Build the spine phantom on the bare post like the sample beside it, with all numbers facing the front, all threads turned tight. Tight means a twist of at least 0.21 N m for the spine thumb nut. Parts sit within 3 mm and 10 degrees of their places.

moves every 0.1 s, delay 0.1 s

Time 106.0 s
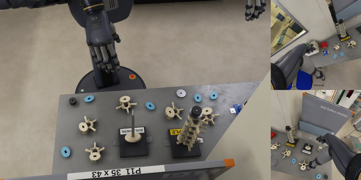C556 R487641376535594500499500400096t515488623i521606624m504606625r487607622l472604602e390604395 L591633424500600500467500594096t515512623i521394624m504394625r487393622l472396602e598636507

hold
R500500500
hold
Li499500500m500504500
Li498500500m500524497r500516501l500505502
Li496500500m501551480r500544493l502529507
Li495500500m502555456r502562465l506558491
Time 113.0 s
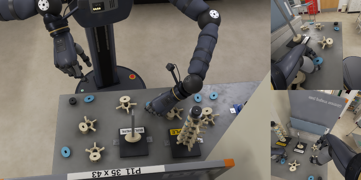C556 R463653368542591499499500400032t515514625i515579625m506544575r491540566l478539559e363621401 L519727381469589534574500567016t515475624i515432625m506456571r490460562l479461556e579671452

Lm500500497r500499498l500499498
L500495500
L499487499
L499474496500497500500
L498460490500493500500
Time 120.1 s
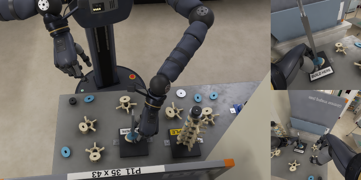C556 R463653368542591499499500400032t515514625i515579625m506544575r491540566l478539559e363621401 L500716341455589496490500600019t515477625i515430626m506455564r490457557l478458552e564654432

Lt500506500i500493500m500501504r500502503l501502503
Lm500501507r500501503l500501503
Lt500503500i500497500m500501507r500503504l501502505
Lm500500506r500502504l500500503
Ll500500503
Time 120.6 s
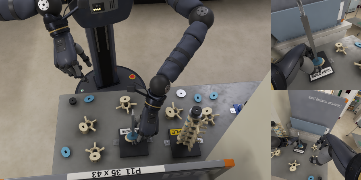C556 R463653368542591499499500400032t515514625i515579625m506544575r491540566l478539559e363621401 L500716341455589496490500600028t515483625i514424626m506457572r490460562l478460556e564654432

Ll500500502
Lr500500502
Lm500500501
L501499500l501500501
L504495501500499500500r500499501
L508490502500497499500r500499501
L514487505500492499500l500501501
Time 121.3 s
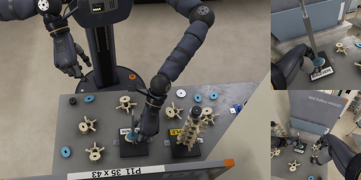C556 R463653367542591499499500400032t515514625i515579625m506544575r491540566l478539559e363621401 L501714341455589495489500599028t515483625i514424626m507456574r490460565l479460559e564653433

L518485509500485499500
L520486513501478499500
L518488515501474499500
L516491516500472499500e507492505
L516494518500471498500
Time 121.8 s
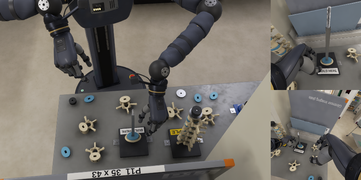C556 R463653368542591499499500400032t515514625i515579625m506544575r491540566l478539559e363621401 L511708347461590481455500589028t515483625i514424626m507456574r490460566l478461560e571648437

L515496520501471498500
L515498520502470499500
L515499521502470499500e492497494
L514501522502471499500
L514501522503471499500
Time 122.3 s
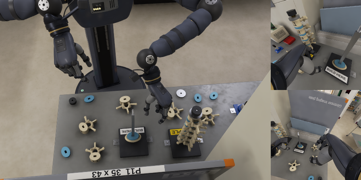C556 R463653368542591499499500400032t515514625i515579625m506544575r491540566l478539559e363621401 L520706357478591465415500553028t515483625i514424626m507456574r490460566l478461560e571646437

L515501522503471499500
L514502521503470499500
L513503520503470500500e490504492
L512505518503471500500e489505492
L511505516503473500500e490507493
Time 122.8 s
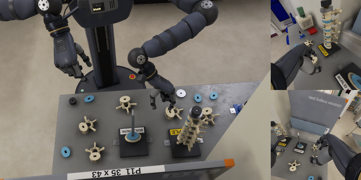C556 R463653368542591499499500400032t515514625i515579625m506544575r491540566l478539559e363621401 L529706367499592461400500502028t515483625i514424626m507456574r490460566l478461560e566648434

L508507513502477500500
L506509510502482500500
L504510506501488500500
L502510503501493500500
hold
